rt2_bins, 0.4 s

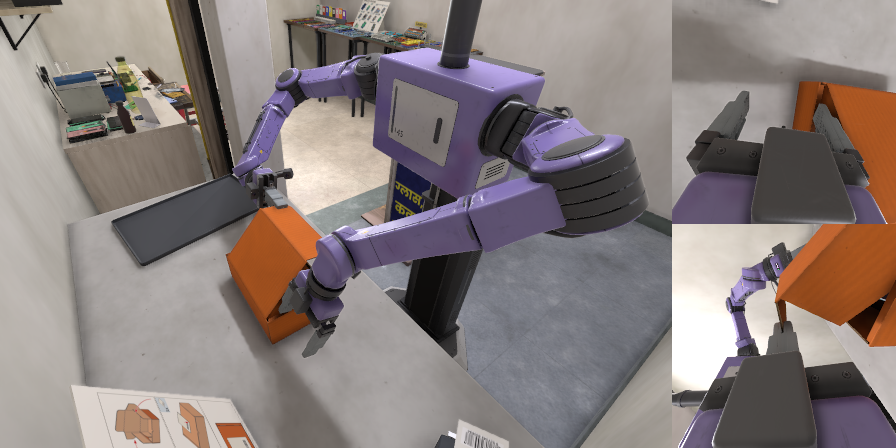R 448 -109 979, 0 100 0, 16 0 -99, 2. L 548 163 888, 38 -16 -91, -2 -99 17, 94. Base. Camera 694 530 1465, -42 -66 -63, -84 54 0

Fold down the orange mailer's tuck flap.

0 128 128 129 129 130 128 255 128 128 128 128 128 128 1 128 128 128
